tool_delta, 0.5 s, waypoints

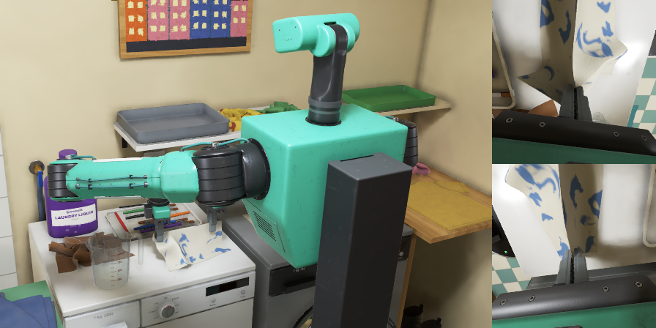R -67 913 1690, -1 100 -1, -49 1 87, 3. L -225 912 1608, -1 100 1, 31 1 -95, 3. Base. Camera 991, 2 38 93, 100 -5 0

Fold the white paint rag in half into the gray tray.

R497502441500499500497 L501498440500500491497 B500500500
